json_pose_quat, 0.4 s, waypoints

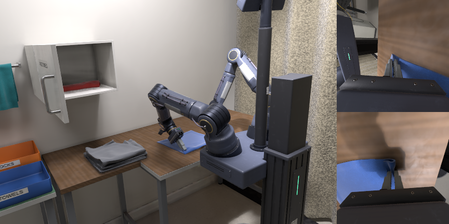R 398 -109 18, 9 1 -100, -99 -7 -9, 8. L 401 124 23, -75 -5 -66, 66 5 -75, 3. Base. Camera -726 942 665, 81 -52 -28, -55 -83 -6
{"right": {"position": [0.398, -0.109, 0.018], "rotation": [0.035, -0.730, 0.682, -0.032], "gripper": 0.008}, "left": {"position": [0.401, 0.124, 0.023], "rotation": [0.283, -0.619, -0.668, 0.301], "gripper": 0.003}, "base": [0.000, 0.000, 0.000]}

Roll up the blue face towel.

{"right": {"position": [0.398, -0.110, 0.016], "rotation": [0.033, -0.730, 0.682, -0.030], "gripper": 0.007}, "left": {"position": [0.405, 0.125, 0.023], "gripper": 0.000}, "base": [0.000, 0.000, 0.001]}
